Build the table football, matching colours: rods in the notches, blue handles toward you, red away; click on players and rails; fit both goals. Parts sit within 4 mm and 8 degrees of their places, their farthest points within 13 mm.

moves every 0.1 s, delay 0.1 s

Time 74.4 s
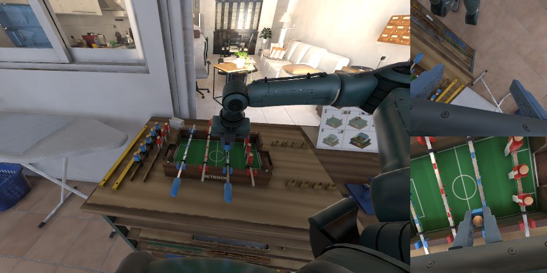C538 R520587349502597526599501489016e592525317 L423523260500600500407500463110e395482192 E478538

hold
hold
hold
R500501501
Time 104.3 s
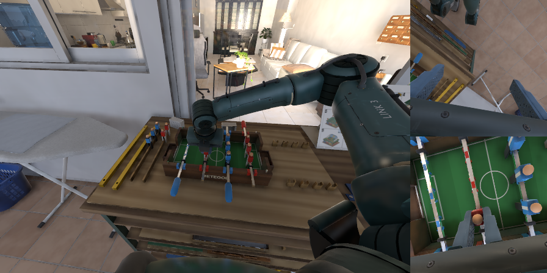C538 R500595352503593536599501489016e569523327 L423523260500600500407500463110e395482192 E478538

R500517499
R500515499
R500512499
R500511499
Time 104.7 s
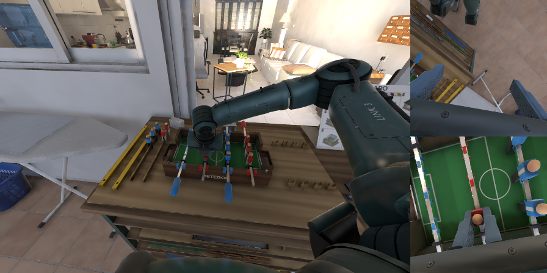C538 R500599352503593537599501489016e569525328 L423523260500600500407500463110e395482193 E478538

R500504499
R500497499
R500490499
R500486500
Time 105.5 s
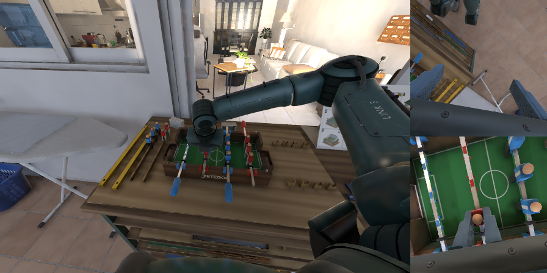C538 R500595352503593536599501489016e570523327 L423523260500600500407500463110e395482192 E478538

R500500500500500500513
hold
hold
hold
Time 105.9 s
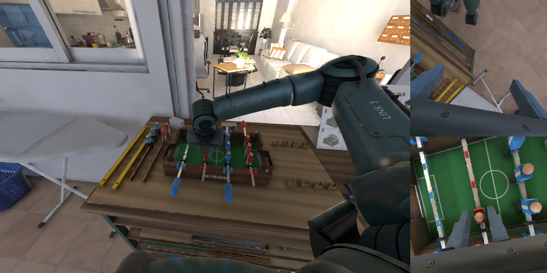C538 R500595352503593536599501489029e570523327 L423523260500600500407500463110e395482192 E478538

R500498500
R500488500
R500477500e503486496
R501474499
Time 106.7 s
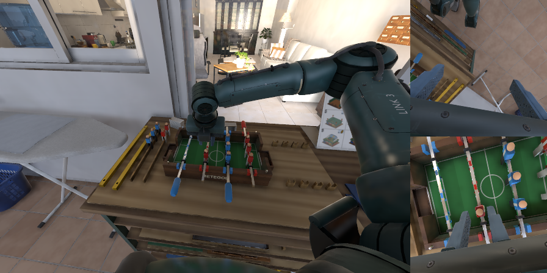C538 R500584351504593536599501489029e571517325 L423523260500600500407500463110e395482192 E478538

hold
hold
B503503502
B507509506
B511515510
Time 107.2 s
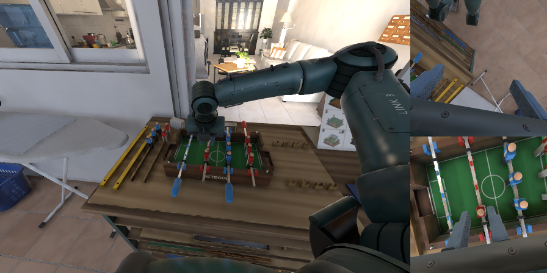C538 R500584351503593536599501489029e572517324 L423523260499600500407499463110e395482192 E478538

B516520514
B520525517
B523530520
B525533522
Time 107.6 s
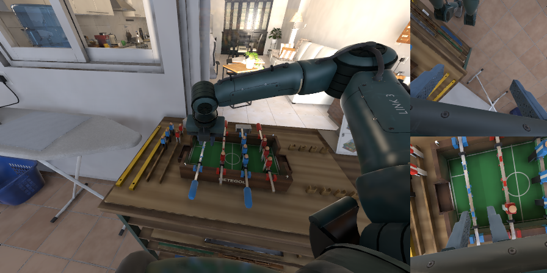C538 R500584351503593536599501489029e571517325 L423523260499600500407499463110e395482192 E478538

B526535523
B527536524
B527535524
B526534523
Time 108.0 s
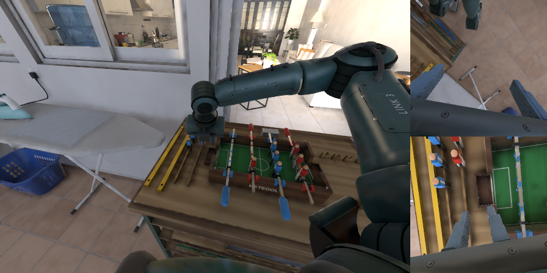C538 R500584351504593536599500489029e571517325 L423523260500600500407500463110e395482192 E478538

B524532521
B521528519
B518524516
B515519513
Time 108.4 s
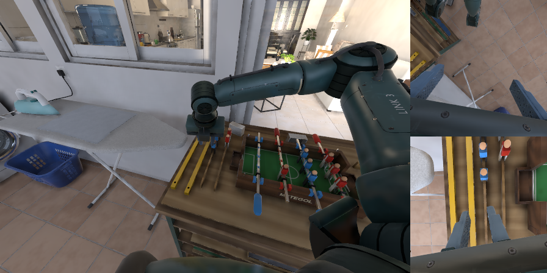C538 R500584351504593536599500489029e571517325 L423523260500600500407500463110e395482192 E478538

B511513509
R501500500 B506507505
hold
hold
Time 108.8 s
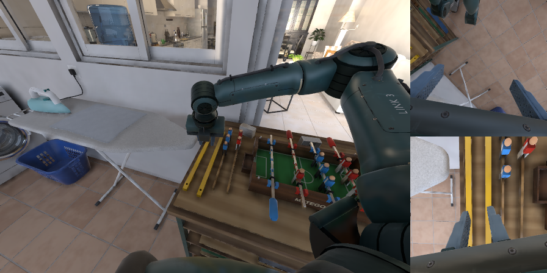C538 R500584351504593536599500489029e571517325 L423523260500600500407500463110e395482192 E478538

hold
hold
hold
R510502507499502500500
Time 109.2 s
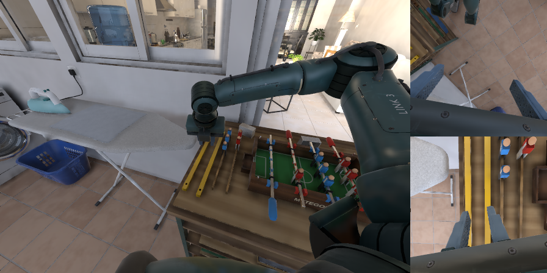C538 R500584351504593536599501489029e571517325 L423523260500600500407500463110e395482192 E478538

R521505515498504500500
R532508523497505501500
R538509528497506501500
R542509530497507500500e525508491
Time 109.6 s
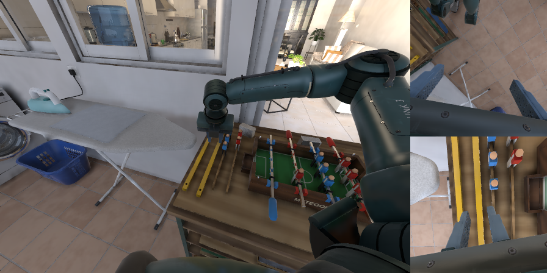C538 R515587362505595531598501480029e581521323 L423523260500600500407500463110e395482192 E478538

R542509530497507500500e522507491
R540508529497506501500e519509492
R538509527497506501500e514508494
R530507522498505500500
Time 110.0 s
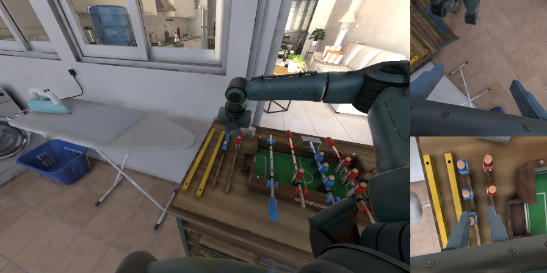C538 R530591373507596526596501472029e589525319 L423523260500600500407500463110e395482192 E478538

R521505515498504500500
R511502507
R503500503
hold
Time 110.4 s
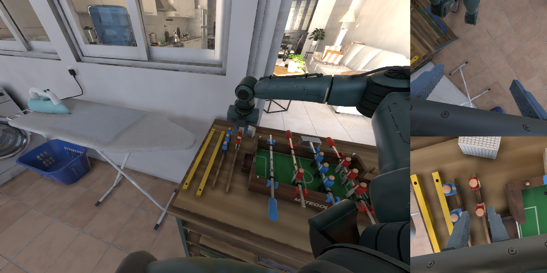C538 R536592377507597524595501469029e590526319 L423523260500600500407500463110e395482192 E478538

hold
R500507499500499500500
R500515498500498499500
R501521498
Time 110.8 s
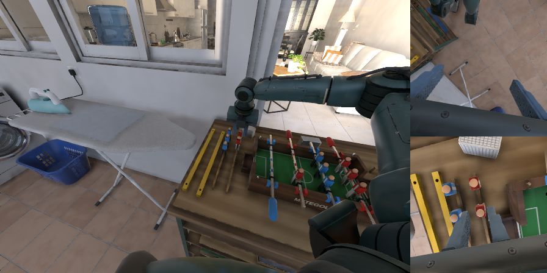C538 R536595377508597524595500470029e590527319 L423523260500600500407500463110e395482192 E478538

R500522499
R500519500
R500514500
R500508500
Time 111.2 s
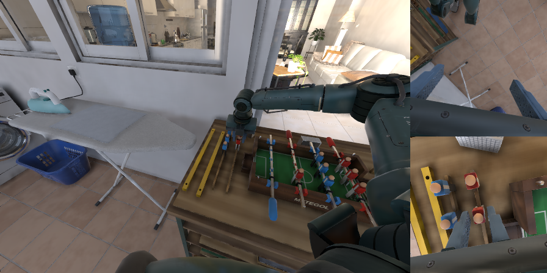C538 R536603377508597524596500471029e589530320 L423523260500600500407500463110e395482192 E478538

hold
hold
hold
R500499500500500500471
hold
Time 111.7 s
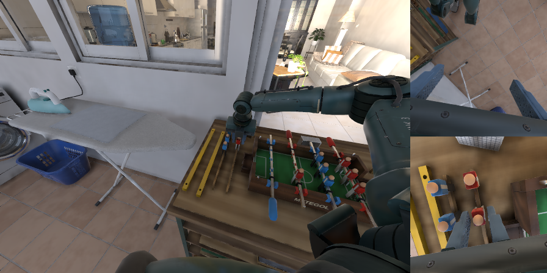C538 R536604377508597524596500470026e589530320 L423523260500600500407500463110e395482192 E478538

hold
hold
hold
hold
R500495500
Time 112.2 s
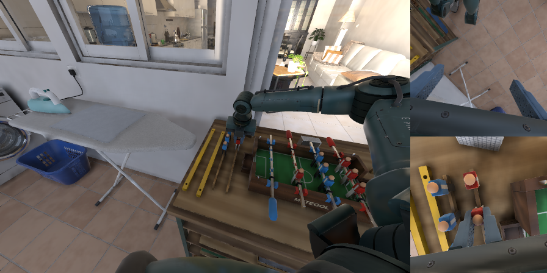C538 R536603377508597524596500471016e589530320 L423523260500600500407500463110e395482192 E478538

R500485500
R502472498e505488495
R506463495e510485491
R514463488
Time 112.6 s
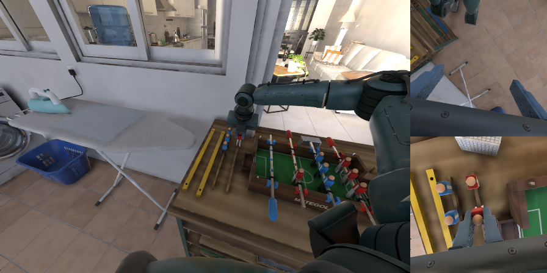C538 R537593376508597525596500471016e592526318 L423523260500600500407500463110e395482192 E478538

R525472480
R534484474
R538494471500501501500
R538500469
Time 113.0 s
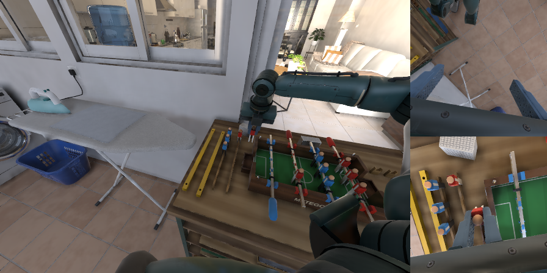C538 R552585364507597525595501470016e606528306 L423523260500600500407500463110e395482192 E478538

R538502469
R538502470
R539503469
R538503470
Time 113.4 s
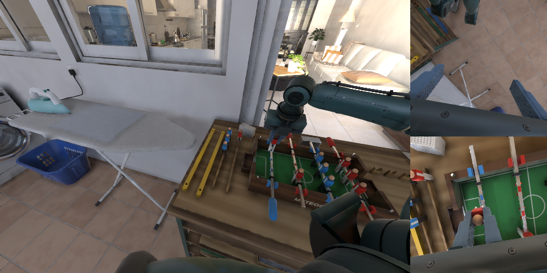C538 R567586352507597525595501470016e619538288 L423523260500600500407500463110e395482192 E478538

R536503472500501499500
R530503476e511526463
R522503482e506521473
R512503490
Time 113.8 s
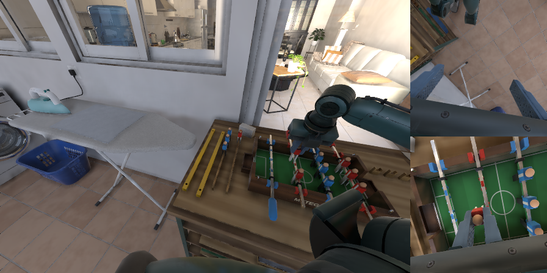C538 R580587342507596526595501469016e625549272 L423523260500600500407500463110e395482192 E478538

R506502496
R501500499
hold
hold
R500500502505500499500
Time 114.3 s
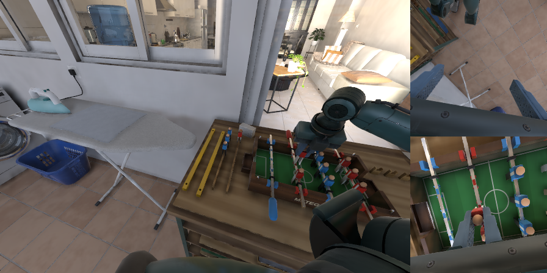C538 R581587340508596525595500469016e625549271 L423523260500600500407500463110e395482192 E478538

R501500503509500497500
R501500503511500496500
R500500503511500496500
R500500502507500498500
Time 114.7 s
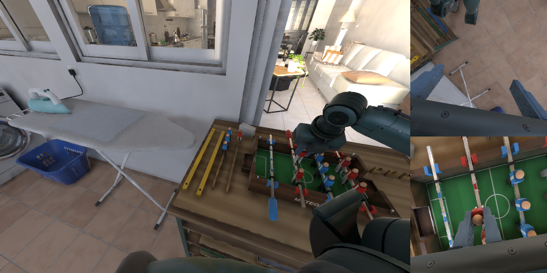C538 R581587342512592538595500469016e626551267 L423523260500600500407500463110e395482192 E478538

R500502501
R501512500
R500522500
R500526500e500502497
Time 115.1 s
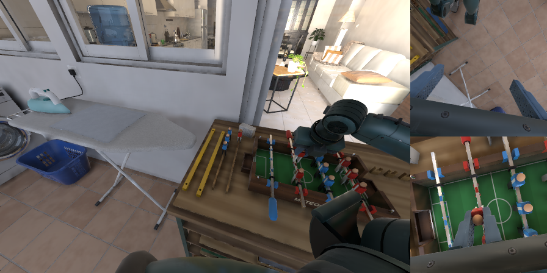C538 R582590342513590542595501469016e626551265 L423523260500600500407500463110e395482192 E478538

R500533498e499502498
R501540499e500501498
R503542501e500499500
R503535502e500499501
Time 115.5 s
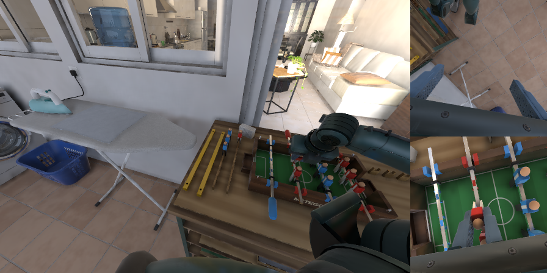C538 R581597342514589544595500469017e626552265 L423523260500600500407500463110e395482193 E478538

R504532505e500493505
R505532507e501488507
R505534506e500488509
R504528504
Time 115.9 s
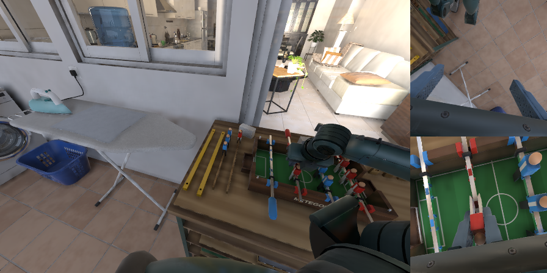C538 R581603342513589544595501470017e627549266 L423523260500600501407500463110e395482193 E478538

R504523503
R503513502
R503505502
R502499502
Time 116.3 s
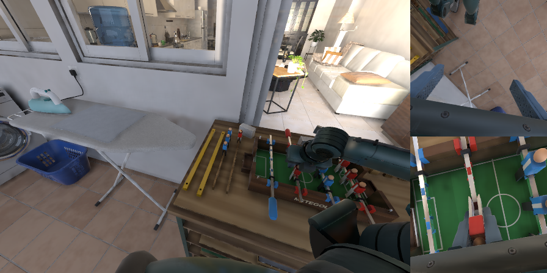C538 R581604342513589544595501470017e627548265 L423523260500600500407500463110e395482193 E478538

R502494501
R502494502
R500497501
hold
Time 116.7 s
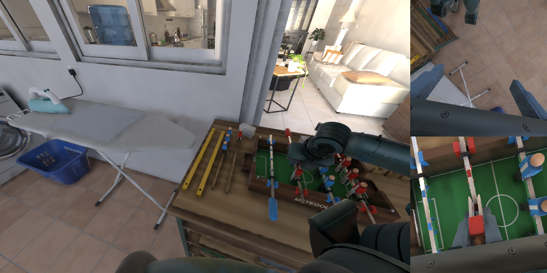C538 R581602341513590541595501469017e626548265 L423523260500600500407500463110e395482192 E478538

hold
R500494500498501500500
R500488499496501501500
R499490498490500503500
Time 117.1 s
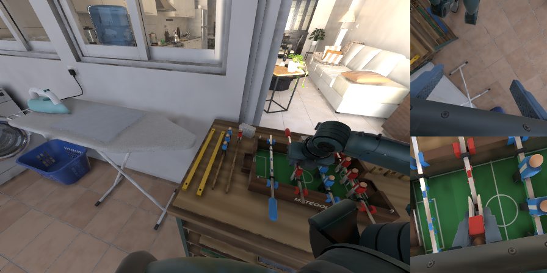C538 R581600341513591539595500468017e626548266 L423523260500600500407500463110e395482192 E478538

R499495497485500505500
R499497497483500506500
R498496497482500507500
R498496497482500507500
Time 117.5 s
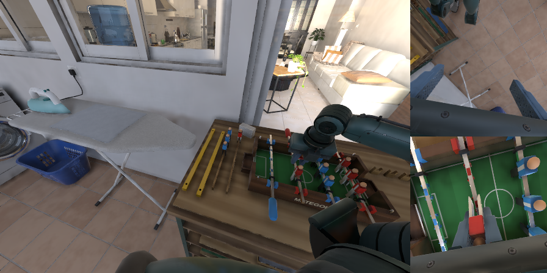C538 R581597340504599515595501468017e625545273 L423523260500600500407500463110e395482192 E478538

R499496498482500506500
R500497499482500506500
R500497499482500506500
R500497499482500506500
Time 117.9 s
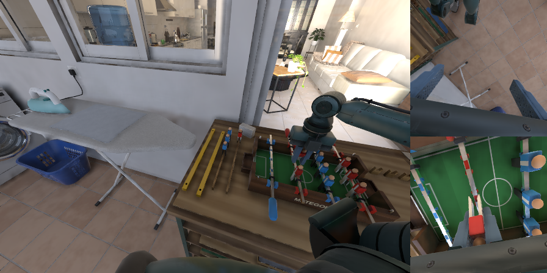C538 R580596339496599491595501468017e622541282 L423523260500600500407500463110e395482192 E478538

R500498499482500506500
R500499500482500506500
R500499501484500505500
R500499500490500503500
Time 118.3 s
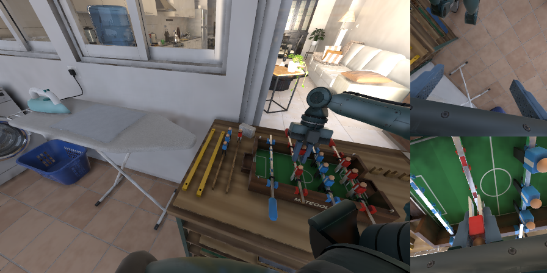C538 R580595339487593465595501468017e618538291 L423523260500600500407500463110e395482192 E478538

hold
hold
R500500500
hold
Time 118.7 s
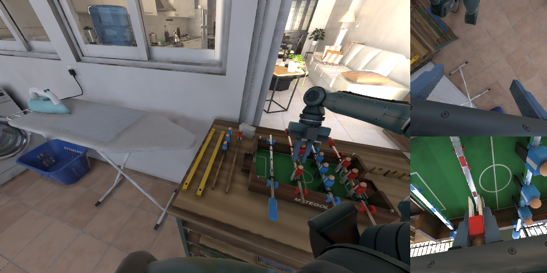C538 R580594339486590459595501468017e617538292 L423523260500600500407500463110e395482192 E478538

R501502501
R501504501501499499500
R501511500
R501519499500500500500
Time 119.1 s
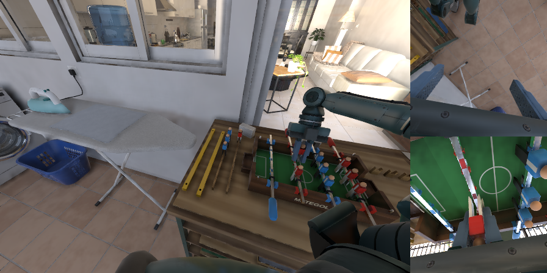C538 R581597339487591460595500469017e617538293 L423523260500600500407500463110e395482192 E478538

R501521500
R500520500
R500517500
R500515499
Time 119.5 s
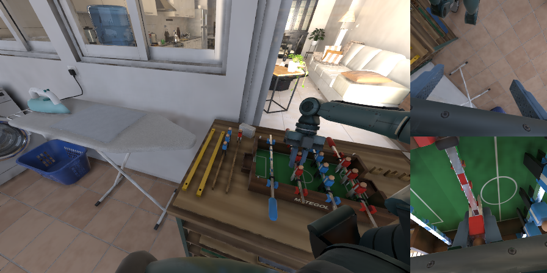C538 R581605339486590459595501469017e616539294 L423523260500600500407500463110e395482192 E478538

R500513500
R500513500
R501513500
R501512499
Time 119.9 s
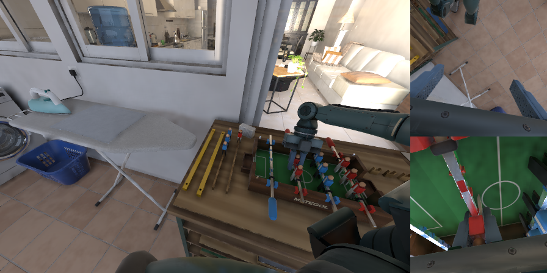C538 R581607340486591460595501469017e616539295 L423523260500600500407500463110e395482193 E478538

R500507498
R499502495
R497500491
R497500489
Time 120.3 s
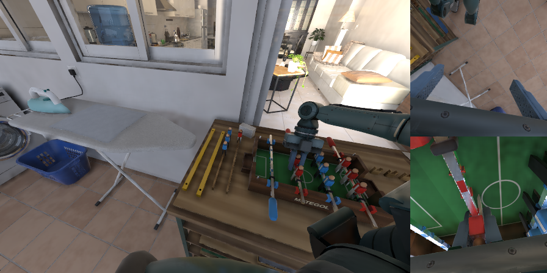C538 R580606337486591460595501469017e617539293 L423523260500600500407500463110e395482192 E478538

R498499493
hold
hold
R500500500
R500500500500500500514
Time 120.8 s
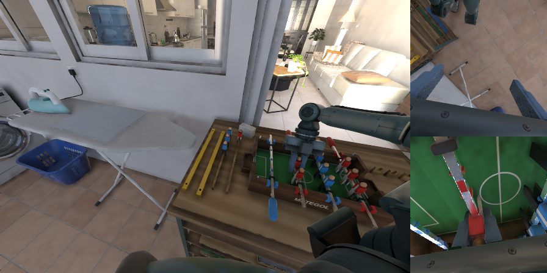C538 R580606336486590460595501469017e618539291 L423523260500600500407500463110e395482192 E478538

hold
hold
hold
R500498500
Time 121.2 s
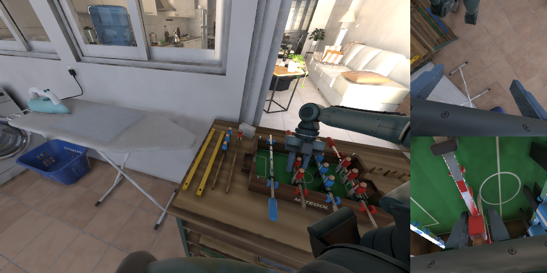C538 R580606336486590460595501469031e618539291 L423523260500600500407500463110e395482192 E478538

R500488500
R500476500
R499464500
R498456501
